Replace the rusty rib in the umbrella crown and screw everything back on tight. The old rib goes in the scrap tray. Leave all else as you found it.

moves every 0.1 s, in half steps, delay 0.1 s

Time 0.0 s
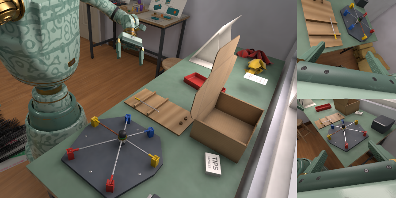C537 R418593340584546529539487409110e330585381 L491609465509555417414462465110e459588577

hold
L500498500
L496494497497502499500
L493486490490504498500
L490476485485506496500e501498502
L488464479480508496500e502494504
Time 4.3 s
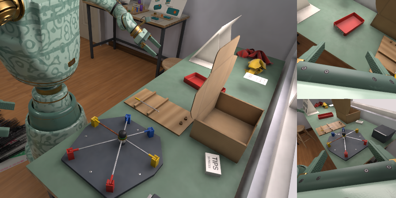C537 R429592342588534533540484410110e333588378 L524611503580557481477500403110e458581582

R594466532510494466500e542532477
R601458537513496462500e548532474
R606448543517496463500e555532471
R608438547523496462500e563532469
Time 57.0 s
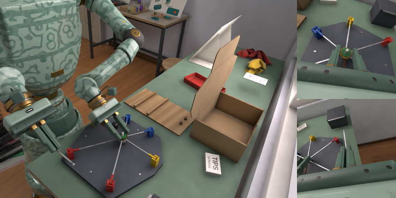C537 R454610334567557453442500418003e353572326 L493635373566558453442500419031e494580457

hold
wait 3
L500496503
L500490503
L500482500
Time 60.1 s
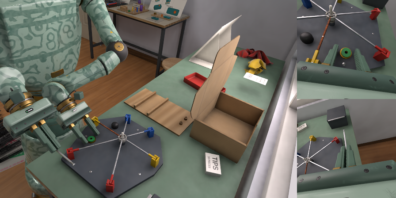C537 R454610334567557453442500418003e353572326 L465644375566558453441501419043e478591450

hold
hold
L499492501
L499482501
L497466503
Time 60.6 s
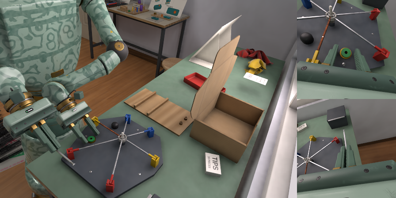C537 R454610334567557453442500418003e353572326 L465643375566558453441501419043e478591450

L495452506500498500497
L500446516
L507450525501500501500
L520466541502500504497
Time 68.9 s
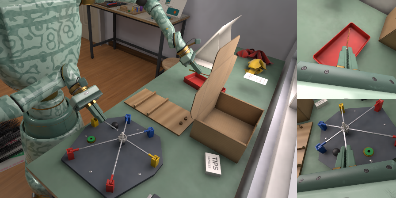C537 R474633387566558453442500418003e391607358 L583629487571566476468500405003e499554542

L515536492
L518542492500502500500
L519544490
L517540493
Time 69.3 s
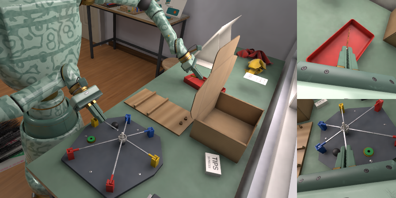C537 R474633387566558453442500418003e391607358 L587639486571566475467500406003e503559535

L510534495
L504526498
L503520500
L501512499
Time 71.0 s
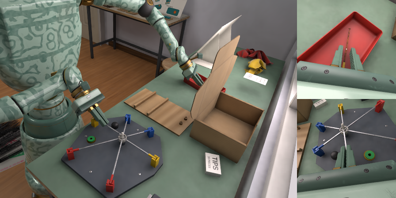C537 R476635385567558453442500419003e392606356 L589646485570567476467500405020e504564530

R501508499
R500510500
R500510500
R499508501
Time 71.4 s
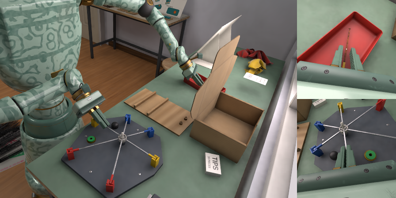C537 R477638384567558453442500419003e392606356 L589646485570567476467500405020e504564530

R499504501
hold
hold
R500502500
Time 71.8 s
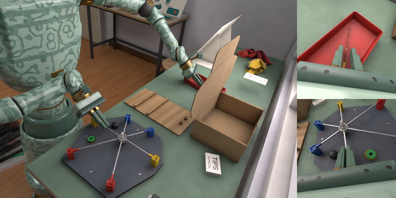C537 R477638385567557452442500419003e392606356 L589646485570567476467500405020e504564530

hold
R500502500500500500517
L499494501
L495486503
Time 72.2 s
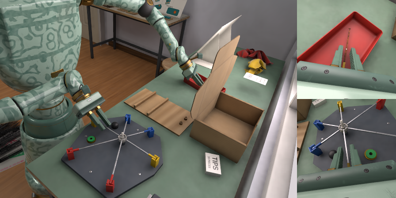C537 R477639385567557452442500419020e392606356 L589646485570567476467500405020e504564530

R499492499 L492470503
R497486500 L486454504
R496478499 L477446501499502499500
R491470498500500500523 L468444493
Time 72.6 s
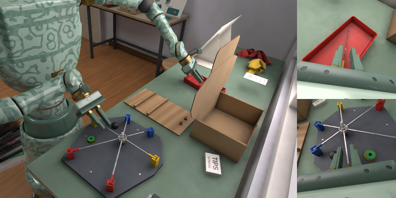C537 R477637384567557452442500419020e392606356 L587639485571567476467500406020e503560534

R473472492 L456450477499504499500
R457480486e467494476 L444456461499506499500
R443494479 L434464447497508497500
R440506477 L427470438498510496500
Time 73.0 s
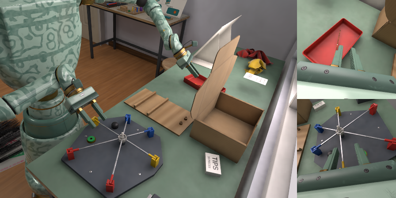C537 R468632381567557453442500418043e385605352 L574627478570565472463499407020e499554543

R452514479 L424474435498512496500
R472518483 L422474434498512496500
R488516489 L425472434498510496500e507496493
R500510494 L425472434497510497500
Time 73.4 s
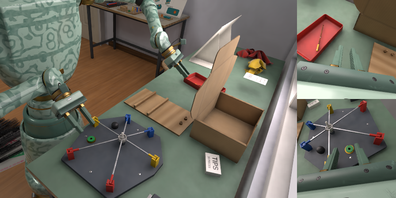C537 R461635378567557452442500418043e379603348 L559622465570563466456500410020e498554544

R503504497 L424472432497512497500
L422474434498512496500
L422474434497510495500
L424474435497510497500
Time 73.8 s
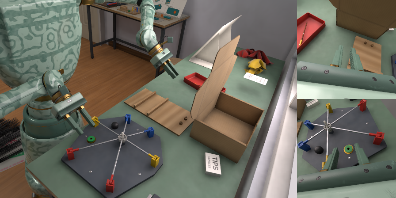C537 R461636377567557452442500419043e378603348 L543616451569560459449500414020e500555540

L430474440497510497500
L437478447498508496500e522510458
L454484462500506497500
L472488475499504499500
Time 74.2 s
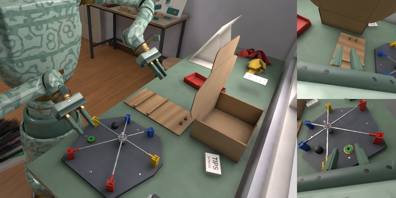C537 R461636377567557452442500419043e378603348 L528611438567558454444500417020e505558532

L487494488
L496498496
hold
hold
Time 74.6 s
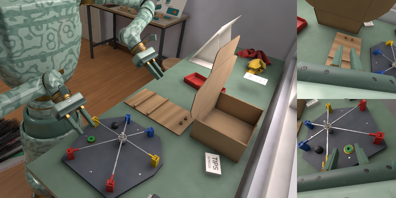C537 R461636377567557452442500419043e378603348 L526610436567557453443500418020e506558529

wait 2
R501502499
R503508497
R507514493
R509520490500500503500
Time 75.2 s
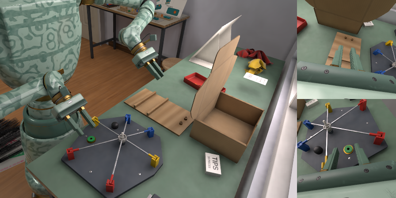C537 R462637377567557452442500419043e379603347 L526610436567557453443500418020e506558529

R512522489
R514522491
R509518492
R507512495
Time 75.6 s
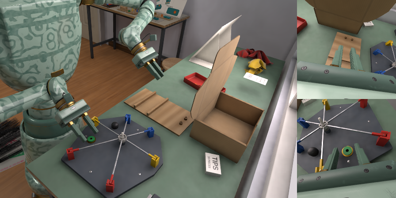C537 R465642374566558452442499419043e380602347 L526610436567557453443500418020e506558529

R505506497
R501504499
hold
hold
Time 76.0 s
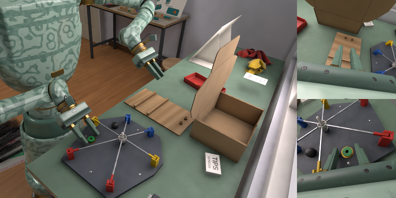C537 R466643374566558452442499419043e381602347 L526610436567557453443500418020e506558529

R500500500500500500497
hold
R500498500500500500497
hold
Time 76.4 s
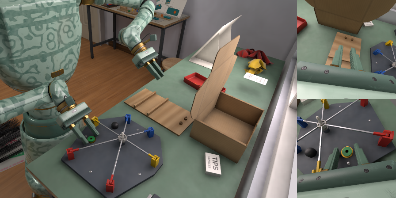C537 R466644374566558452442499419037e381602347 L526610436567557453443500418020e506558529

R500500500500500500497
R499500501
R499498501500500500497
hold
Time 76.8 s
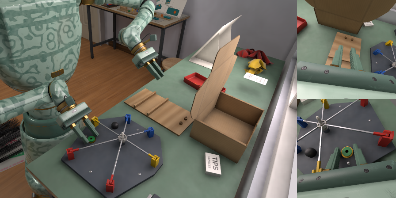C537 R466643374566558452442499419032e381602347 L526610436567557453443500418020e506558529

R500500500500500500497
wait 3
R500494500
R500486500
R499476499
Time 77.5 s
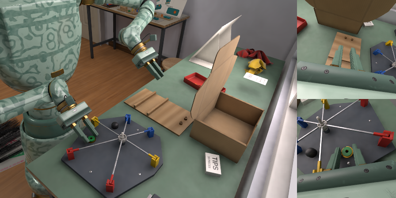C537 R466643374566558452442499419031e381602347 L526610436567557453443500418020e506558529

R500466500
R503460500
R507458501e512494495
R518462500
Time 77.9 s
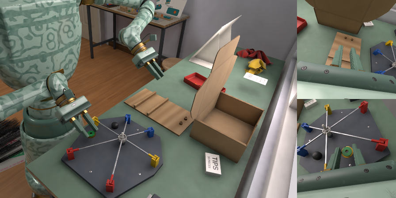C537 R466634374566558453442499419031e382601346 L526610436567557453443500418020e506558529

R531470498
R541480499
R548486497
R552486498
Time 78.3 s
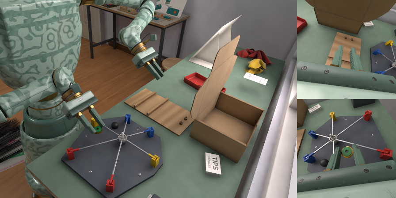C537 R474630374566558452442499419031e386600347 L526610436567557453443500418020e506558529

R552486498
R549488498
R549488498
R548490500
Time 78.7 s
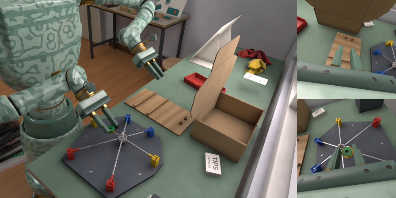C537 R485627373566558452442499419031e395598349 L526610436567557453443500418020e506558529

R543494500
R530500500
R517504499
R508506499499500499500
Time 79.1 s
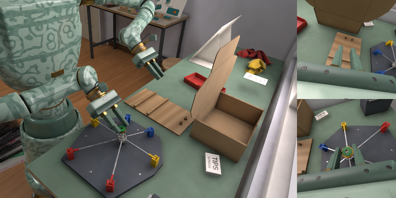C537 R493627373566558452442499419031e402596351 L526610436567557453443500418020e506558529

R503506500
hold
hold
hold
R499500501
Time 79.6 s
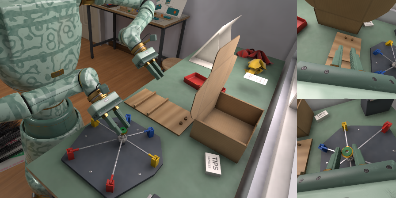C537 R494628373566557452442499419031e403596352 L526610436567557453443500418020e506558529

R499502501
R497506500
R497508500
R497510500
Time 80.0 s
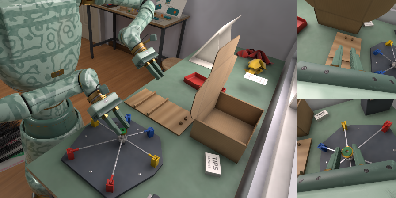C537 R494629373566557452442499419031e402597352 L526610436567557453443500418020e506558529

R499512501
R500514500
R500514500
R499516501
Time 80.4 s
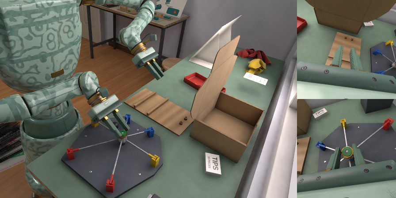C537 R494632373566557452442499419031e402597352 L526610436567557453443500418020e506558529

R499516501
R500512500
R500508500
hold
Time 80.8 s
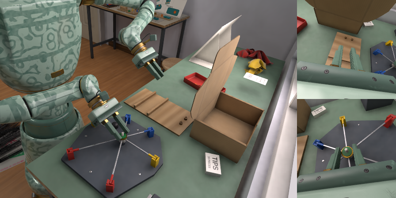C537 R494635373566557452442499419031e402598353 L526610436567557453443500418020e506558529

hold
R497502500501500501512
hold
hold
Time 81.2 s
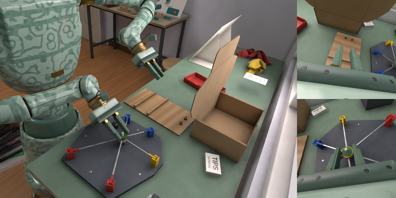C537 R494636373566558452442499419043e402598353 L526610436567557453443500418020e506559529

R500498500
R500496500
R499492501501498501500
R496486504505498507500
R489478509508496515500e506486490
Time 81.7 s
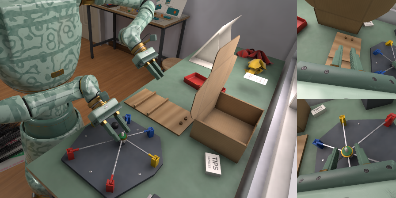C537 R493635373566559453442499418043e402597352 L526610436567557453443500418020e506558529

R485472514510494522497
R483474519513492528500
R483480525516490530497
R486492531517490532500
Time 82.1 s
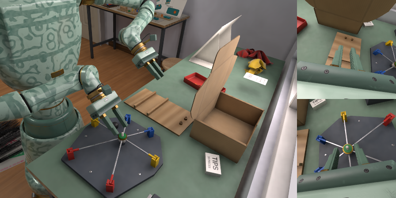C537 R491630376558571461446497416040e404595351 L526610436567557453443500418020e506558529

R488502532516492533500
R488506535516492533500
R487506536517490532500
R487508536517490532500
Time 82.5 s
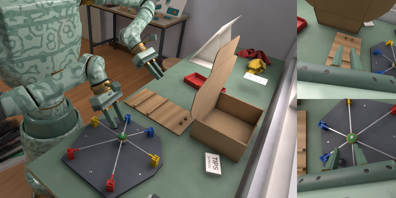C537 R488630384538589476454496411037e410592354 L526610436567557453443500418020e506558529

R486508533515492532500
R488508532515492532500
R488510529517492532500
R489514522517492529500
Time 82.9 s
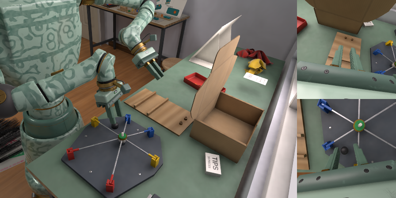C537 R485632391517598490461497408037e417589358 L526610436567557453443500418020e506558529

R491518516513492525500
R495516509509494516500
R496510502505498510500
R497504500
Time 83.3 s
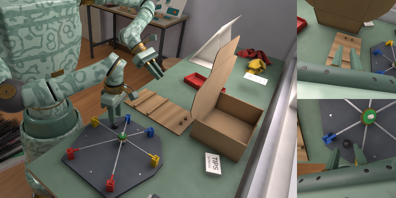C537 R484635394502600499466500406037e419589360 L526610436567557453443500418020e506558529

hold
R499500501
hold
hold
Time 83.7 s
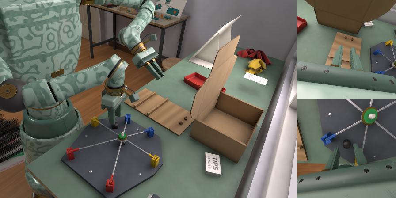C537 R483636394500600500466500406037e419589360 L526610436567557453443500418020e506558529

R500504500
R500512500500498500500
R497522500
R497528500501500501500
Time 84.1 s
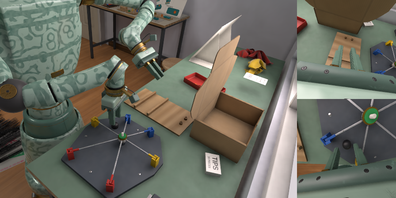C537 R483638394500600500467500406037e419590361 L526610436567557453443500418020e506558529

R497530500
R500526500
R499518501
R497512500
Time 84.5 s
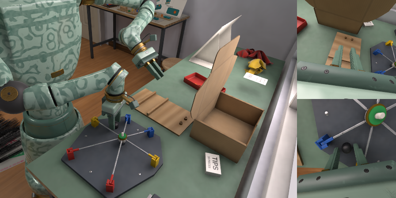C537 R483643394499600500467500406037e418592363 L526610436567557453443500418020e506558529

hold
hold
hold
R500498500500500500463
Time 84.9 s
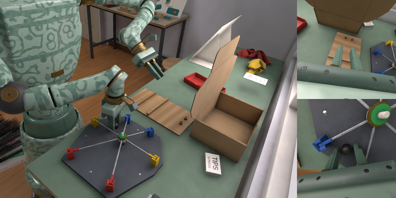C537 R483645394499600500467500406037e418593363 L526610436567557453443500418020e506558529

hold
hold
hold
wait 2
R500494500499496499500
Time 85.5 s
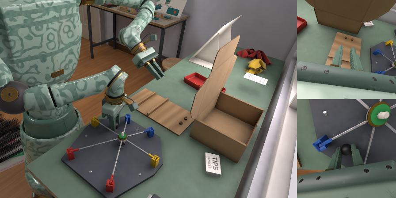C537 R483645394499600500467500406026e418593363 L526610436567557453443500418020e506558529

R500484500499490499500
R499472499500484500500
R499462499501476501500
R500452500500470500500
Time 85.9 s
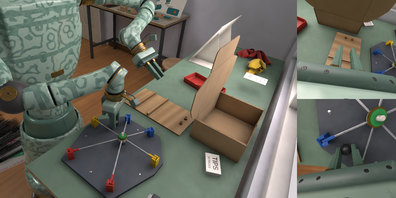C537 R483640394500600500479500402026e418590361 L526610436567557453443500418020e506558529

R501448496500466500500
R505456488500466500500
R510466477499466501500
R516476464499464501500
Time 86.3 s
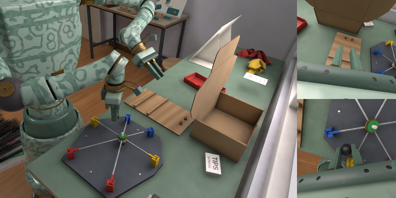C537 R484630391500600500505500400026e421585358 L526610436567557453443500418020e506558529

R520484456500464500500e503494500
R523488453500466500500
R523492453500466500500
R521496455499464499500
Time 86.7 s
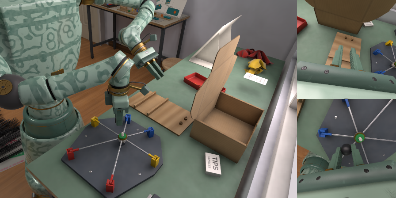C537 R489627381499600500531500405026e422583358 L526610436567557453443500418020e506558529

R519498461499464499500
R512502471500468500500
R509508481500474500500
R504510493499482499500
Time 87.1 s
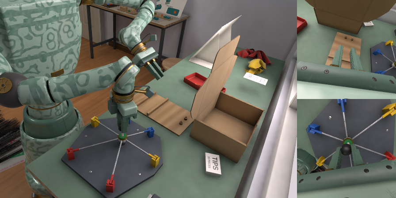C537 R492628374499600500553500415026e422582358 L526610436567557453443500418020e506558529

R501506499499490499500
R499502499500496500500
hold
R499500501
